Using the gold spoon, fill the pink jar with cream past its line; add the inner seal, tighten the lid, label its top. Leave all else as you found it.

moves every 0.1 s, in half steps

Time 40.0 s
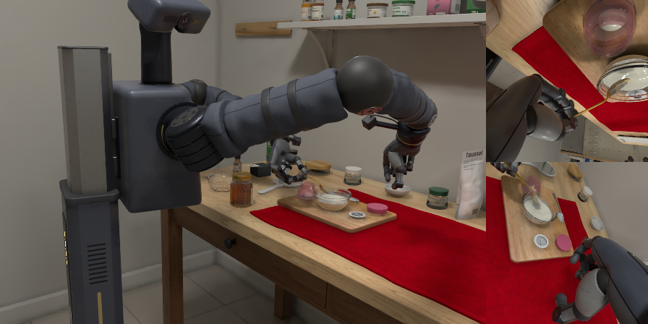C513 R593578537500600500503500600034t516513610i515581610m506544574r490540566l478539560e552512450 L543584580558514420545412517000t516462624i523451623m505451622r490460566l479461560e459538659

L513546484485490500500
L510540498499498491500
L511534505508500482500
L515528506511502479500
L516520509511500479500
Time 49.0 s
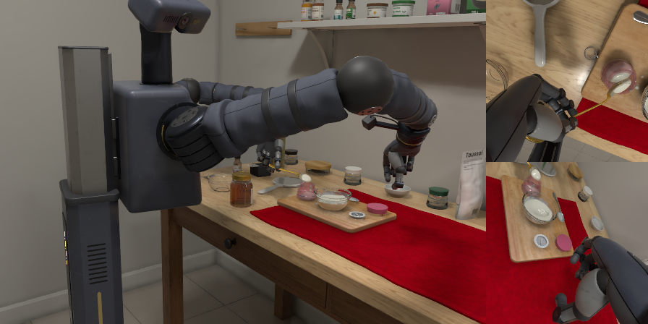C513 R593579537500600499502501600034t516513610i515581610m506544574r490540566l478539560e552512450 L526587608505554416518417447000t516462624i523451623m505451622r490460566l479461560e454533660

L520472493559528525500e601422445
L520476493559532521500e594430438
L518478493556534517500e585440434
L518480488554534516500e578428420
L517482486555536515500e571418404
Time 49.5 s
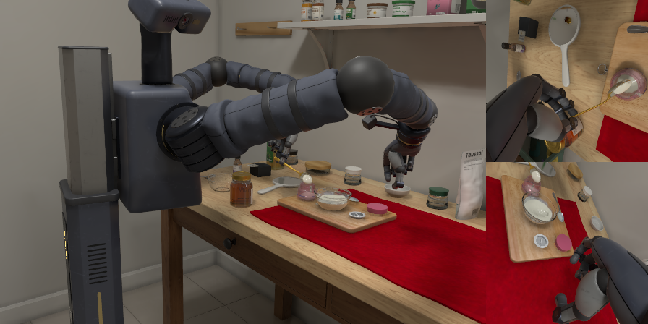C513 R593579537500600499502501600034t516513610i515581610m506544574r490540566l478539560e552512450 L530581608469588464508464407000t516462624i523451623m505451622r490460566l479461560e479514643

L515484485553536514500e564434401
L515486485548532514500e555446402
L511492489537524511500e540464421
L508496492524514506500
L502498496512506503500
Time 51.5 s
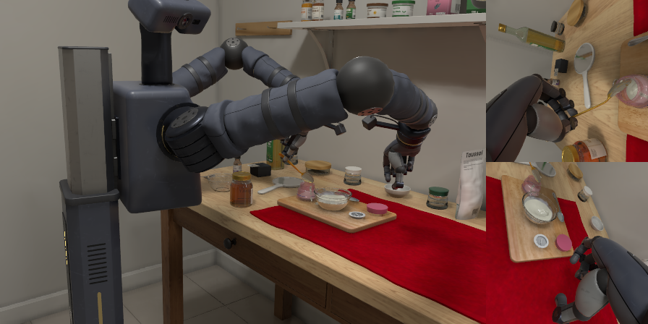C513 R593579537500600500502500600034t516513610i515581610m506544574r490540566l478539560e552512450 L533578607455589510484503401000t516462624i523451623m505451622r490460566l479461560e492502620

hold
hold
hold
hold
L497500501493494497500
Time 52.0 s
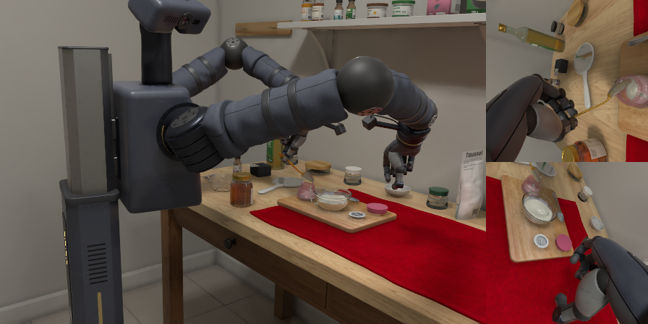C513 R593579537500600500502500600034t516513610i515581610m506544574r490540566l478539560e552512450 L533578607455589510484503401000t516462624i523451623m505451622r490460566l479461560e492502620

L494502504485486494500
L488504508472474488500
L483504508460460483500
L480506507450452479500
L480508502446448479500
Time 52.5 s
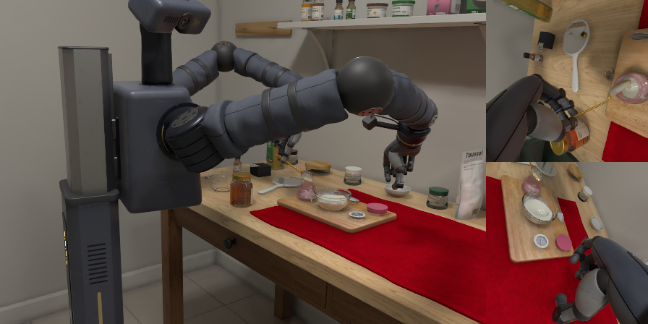C513 R594579537500600500502500600034t516513610i515581610m506544574r490540566l478539560e552512450 L530579606469591472511474404000t516462624i523451623m505451622r490460566l479461560e482505635

L483508493444444478500e423532578
L492510483441444479500e425538570
L506510466442446482500
L518510447442446484500
L527510437441446486500
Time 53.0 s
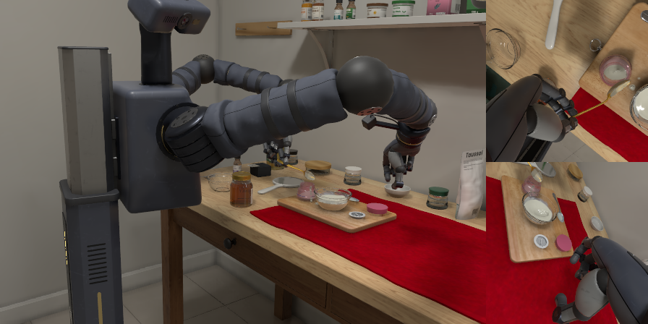C513 R593578537500600500502500600034t516513610i515581610m506544574r490540566l478539560e552512450 L531581599508567426541430441000t516462624i523451623m505451622r490460566l479461560e465517653

L530510435440446488500
L533512433440446488500
L534518434440448488500e479562519
L533534442446456494500
L530548454456466501500
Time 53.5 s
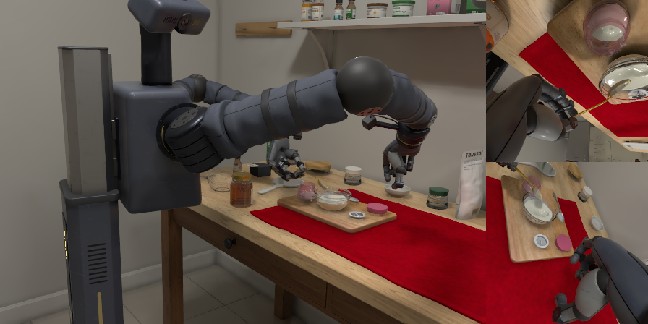C513 R593579537500600500502500600034t516513610i515581610m506544574r490540566l478539560e552512450 L543584580557515419545412515000t516462624i523451623m505451622r490460566l479461560e459533659

L521550472473482502500
L511544489490494498500
L509538499502498490500
L513532505508500482500
L517526507511500479500
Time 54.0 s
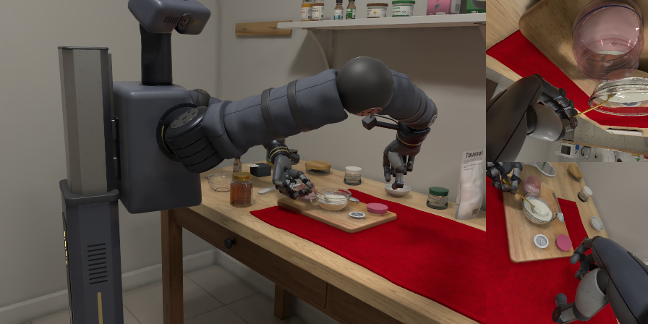C513 R593579537500600500502500600034t516513610i515581610m506544574r490540566l478539560e552512450 L547594577564503424537411527000t516462624i523451623m505450622r490460566l479461560e460544659

L518518510512500477500
L510514507515500476500
L504510502516500472500
L496506498516500468500
L493502497517500466500
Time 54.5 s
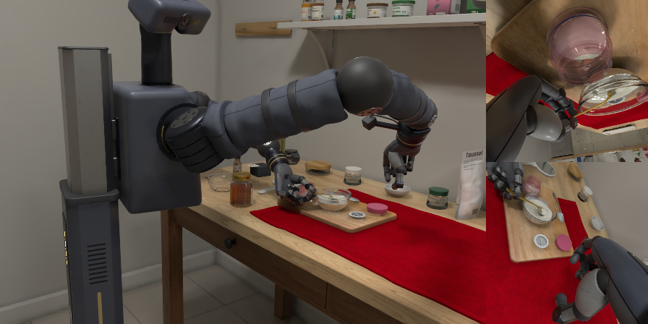C513 R593579537500600500502500600034t516513610i515581610m506544574r490540566l478539560e552512450 L550598579564497424513402515000t516462624i523451623m505450622r490460566l479461560e459546659

L489498495519500467500
L485494494516502468500
L476490510511512474500
L468490534509520484500
L457492560507528494500
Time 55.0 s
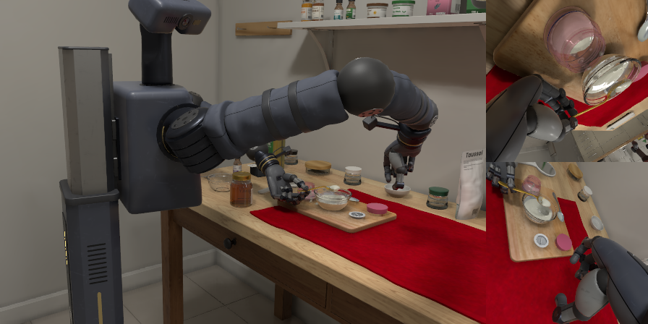C513 R594579537500600500503500600034t516513610i515581610m506544574r490540566l478539560e552512450 L545596579558492419489401503000t516462624i523451623m505450622r490460566l479461560e451548661

L453488569504532500500
L451488568504528506500
L452488567509522510500
L452490567512520512500e463474506
L456488564513520514500
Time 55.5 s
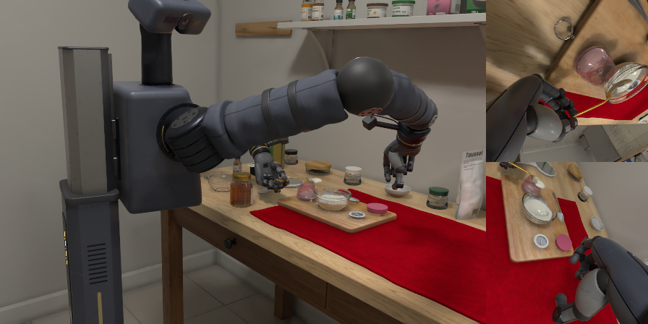C513 R593579537500600500502500600034t516513610i515581610m506544574r490540566l478539560e552512450 L530594599536501407495400497000t516462624i523451623m505451622r490460566l479461560e435550664

L472484551524520519500
L487478536539520525500
L501470518548520529500
L509466508555520530500
L514466502558520531500e596434480
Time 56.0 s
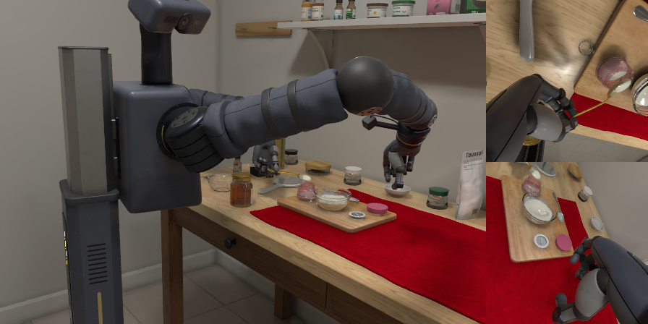C513 R593579537500600500502500600034t516513610i515581610m506544574r490540566l478539560e552512450 L525589608514540409513408462000t516462624i523451623m505451622r490460566l479461560e444539663

L516468498558520531500e603426468
L519470495558524527500
L520472493560528523500
L520474493559532521500
L518478493556534517500e586444435
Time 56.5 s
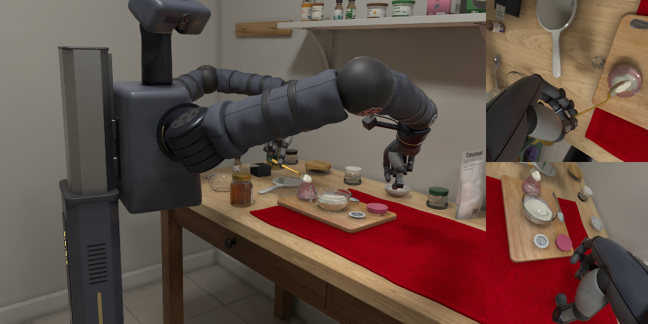C513 R594579537500600500502500600034t516513610i515581610m506544574r490540566l478539560e552512450 L528583609480580443517446418000t516462624i523451623m505450622r490460566l479461560e470522651

L518482488554536516500e578426420
L519482486555536515500e570418406
L518484484555534515500e564432401
L515486485548532514500e555444402
L510492487537524511500e537464424
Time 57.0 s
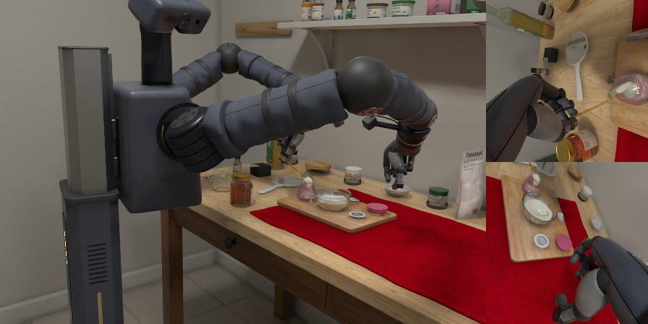C513 R594579537500600500503500600034t516513610i515581610m506544574r490540566l478539560e552512450 L532579607457590497491492401000t516462624i523451623m505450622r490460566l479461560e489504627

L506494492524516506500e522484453
hold
L500500500502502501500
L499500502500500500500
L500500500
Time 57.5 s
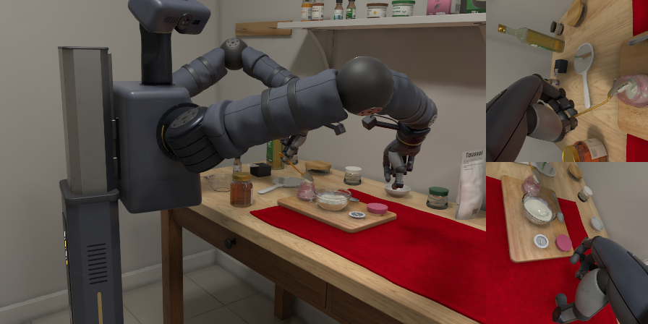C513 R593579537500600500502500600034t516513610i515581610m506544574r490540566l478539560e552512450 L533578607455589510483503401000t516462624i523451623m505450622r490460566l479461560e492502621

hold
hold
hold
hold
hold
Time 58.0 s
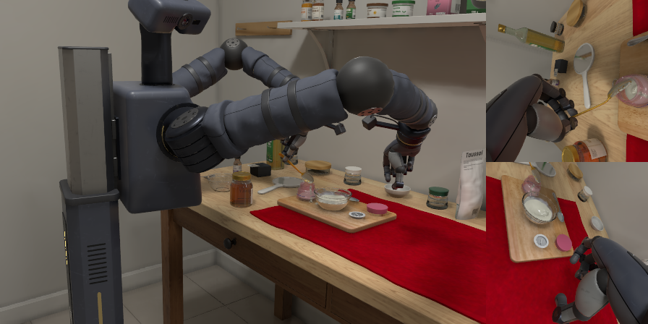C513 R593579537500600500502500600034t516513610i515581610m506544574r490540566l478539560e552512450 L533578607455589510484503401000t516462624i523451623m505450622r490460566l479461560e492502621

hold
hold
hold
hold
hold
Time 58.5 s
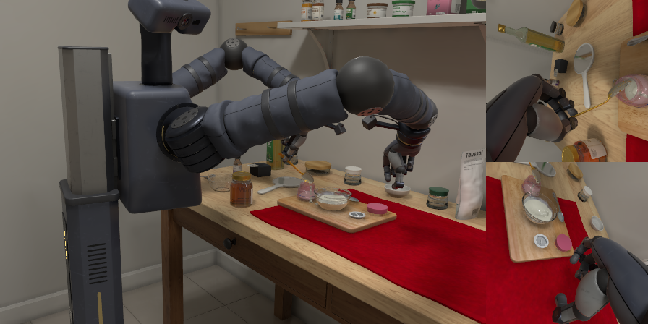C513 R593579537500600500502500600034t516513610i515581610m506544574r490540566l478539560e552512450 L533578607455589510484503401000t516462624i523451623m505450622r490460566l479461560e492502621

hold
hold
L497500501494494498500
L494500504485486494500
L489504506472472488500
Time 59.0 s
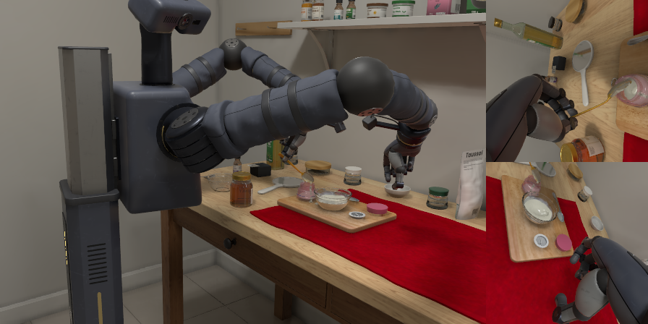C513 R594579537500600500502500600034t516513610i515581610m506544574r490540566l478539560e552512450 L533578607456590503488498401000t516462624i523451623m505450622r490460566l479461560e490503623

L483506508460460483500
L482506507450452479500
L480508502444446478500e427526584
L483508495443444480500
L492508483443444480500
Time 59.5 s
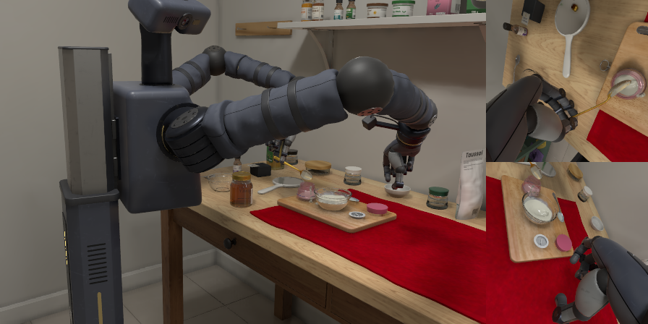C513 R593579537500600500502500600034t516513610i515581610m506544574r490540566l478539560e552512450 L529580605485584448527453416000t516462624i523451623m505450622r490460566l479461560e474509644

L506510466442444482500
L518512447442446484500
L527510436441446486500e461550536
L531510433441446486500
L531512433440446488500
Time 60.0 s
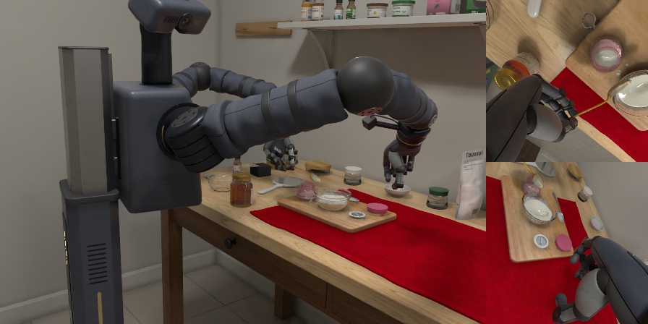C513 R594579537500600500502500600034t516513610i515581610m506544574r490540566l478539560e552512450 L536581590533544416547416474000t516462624i523451623m505450622r490460566l479461560e461523656

L533520433442448488500
L535534443446456494500
L532546455455468498500
L520550474474482500500
L509544489490494498500
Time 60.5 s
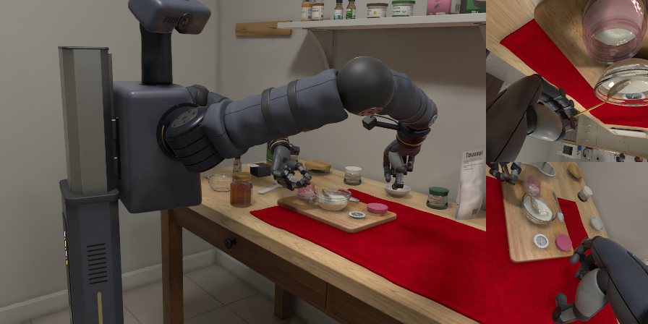C513 R594579537500600500503500600034t516513610i515581610m506544574r490540566l478539560e552512450 L546589577564506423543414529000t516462624i523451623m505450622r490460566l479461560e459541659

L507538499502500490500
L514532504510500482500
L517526507511500479500e505504498
L518520510511500479500e505500498
L512514507513500475500e497504501
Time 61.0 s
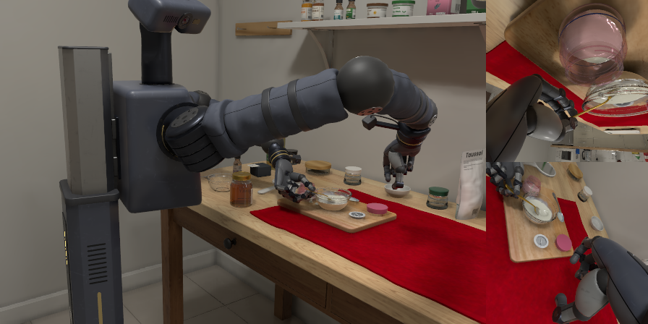C513 R593579537500600500502500600034t516513610i515581610m506544574r490540566l478539560e552512450 L549596578565501424529407523000t516462624i523451623m505450622r490460566l479461560e461545658

L504510502516500472500
L496504498518500468500
L493500497517500466500
L489498495516500468500
L484494496515502469500
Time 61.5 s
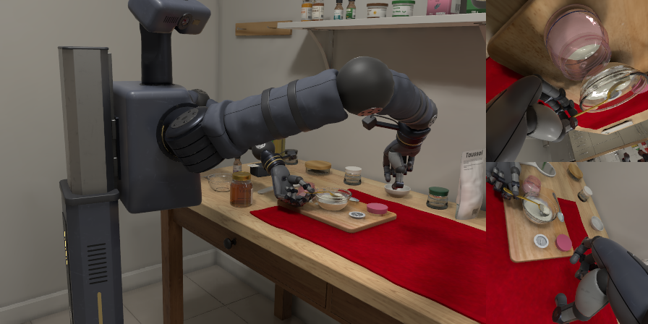C513 R593579537500600500502500600034t516513610i515581610m506544574r490540566l478539560e552512450 L549598578564494423501400508000t516462624i523451623m505451622r490460566l479461560e459543659

L478490510513510475500
L469490532510520482500
L459492556506528492500
L453490569504532500500
L451488570506528507500
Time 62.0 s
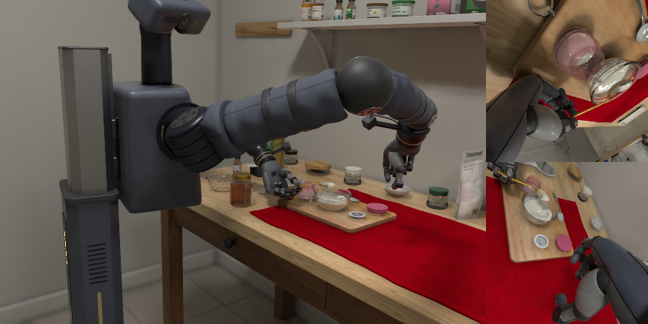C513 R593578537500600500502500600034t516513610i515581610m506544574r490540566l478539560e552512450 L539595588547493412489401502000t516462624i523451623m505451622r490460566l479461560e443552663

L452488567509522510500
L454490567511520511500
L457490566513520514500
L469484552524520519500
L485476535539520525500
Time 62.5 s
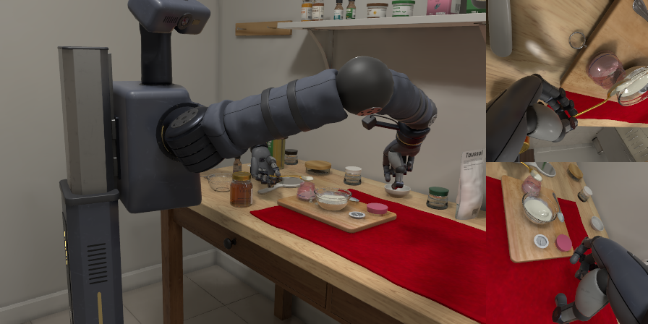C513 R593579537500600500502500600034t516513610i515581610m506544574r490540566l478539560e552512450 L526592605529510405501401490000t516462624i523451623m505451622r490460566l479461560e434547664

Re500500500 L501470518550520530500e562442496
L511466509555520530500e581432489
L516466503557520531500e596436480
L516468498558520531500e603434468
L518470494560524528500
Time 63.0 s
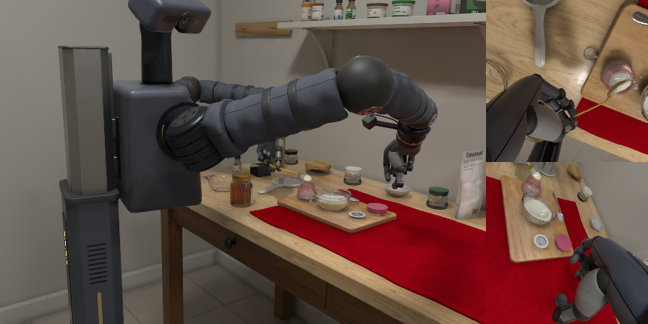C513 R593578537500600500502500600034t516513610i515581610m506544574r490540566l478539560e552512450 L527586609501559419520420443000t516462624i523451623m505451622r490460566l479461560e455531660

L519472495560528523500
L520474493557532520500
L519478491556534517500
L518482488556536517500e579428421
L519482486554536516500e571412404
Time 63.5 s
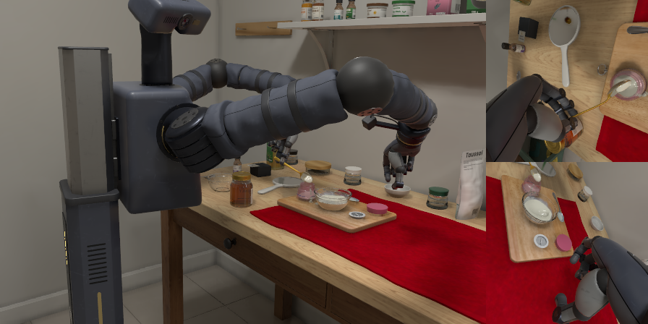C513 R593579537500600500503500600034t516513610i515581610m506544574r490540566l478539560e552512450 L530581609472586458510459409000t516462624i523451623m505450622r490460566l479461560e479515643

L518482484553534514500e562420396
L513486484549532512500e553442401
L509492489537524511500e538468427
L507496494523516508500
L503498497512508503500
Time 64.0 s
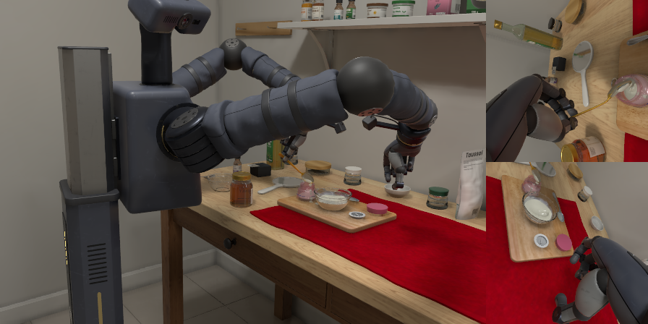C513 R594579537500600500502500600034t516513610i515581610m506544574r490540566l478539560e552512450 L533578607455589506486500401000t516462624i523451623m505450622r490460566l479461560e492502622

hold
hold
hold
hold
hold
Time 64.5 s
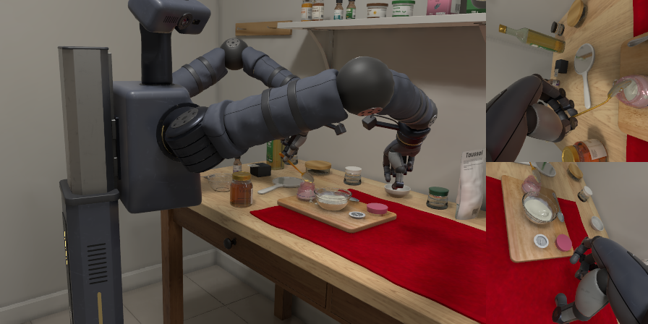C513 R593579537500600500502500600034t516513610i515581610m506544574r490540566l478539560e552512450 L533578607455589510484503401000t516462624i523451623m505450622r490460566l479461560e492502621

hold
hold
hold
hold
hold
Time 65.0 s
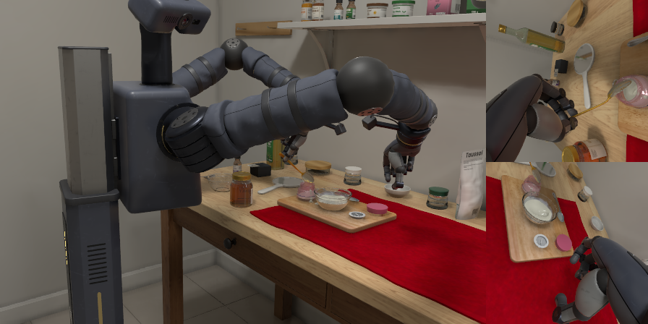C513 R593579537500600500502500600034t516513610i515581610m506544574r490540566l478539560e552512450 L533578607455589510484503401000t516462624i523451623m505450622r490460566l479461560e492502621

hold
L497500503493494497500
L494502504485486494500
L489504506472472488500
L483504508460460483500
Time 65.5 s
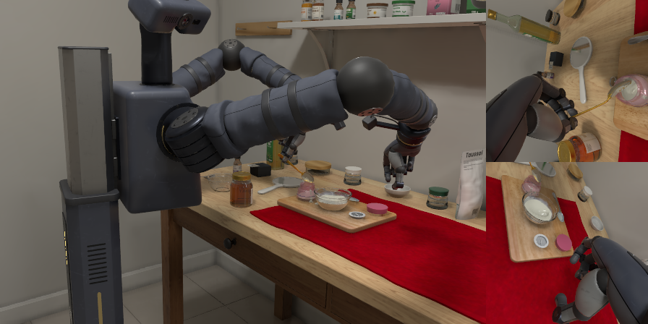C513 R594579537500600500502500600034t516513610i515581610m506544574r490540566l478539560e552512450 L532578607457590500491496400000t516462624i523451623m505450622r490460566l479461560e489503627

L480506507450452481500
L480508502444446478500
L483510493444444478500e422532580
L490508483443444480500e425536568
L505510463442446482500
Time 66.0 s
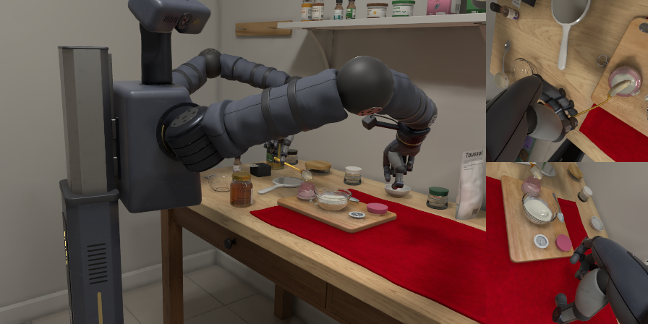C513 R593579537500600500502500600034t516513610i515581610m506544574r490540566l478539560e552512450 L529580604489581443531448420000t516462624i523451623m505451622r490460566l479461560e470511648

L520510448442446484500
L527510437441446486500
L530510435439446485500
L532512431438446487500
L533518433441448490500e479562519
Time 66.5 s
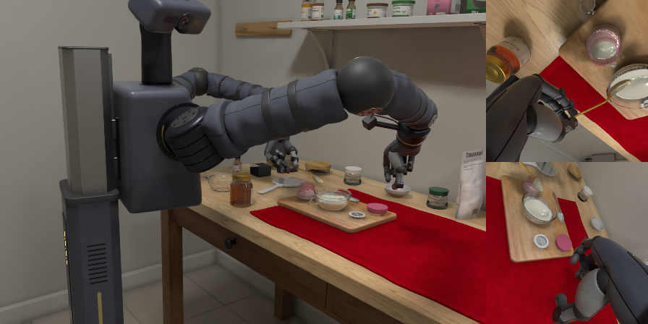C513 R593579537500600500502500600034t516513610i515581610m506544574r490540566l478539560e552512450 L538581586542533415547412489000t516462624i523451623m505451622r490460566l479461560e459528658

L533534442448456495500e496564509
L532550455457468499500
L521552472473482502500
L511544489490492498500
L509536499502498490500
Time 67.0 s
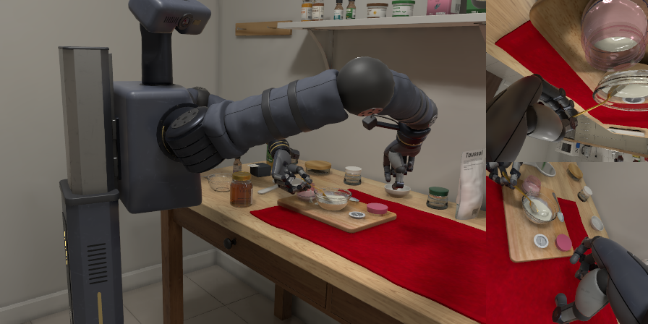C513 R594579537500600500502500600034t516513610i515581610m506544574r490540566l478539560e552512450 L546591577564505424543415530000t516462624i523451623m505450622r490460566l479461560e460543659

L511532505510502482500
L516526509511502479500
L518520510511500479500
L513514505513500475500
L504510502514500471500
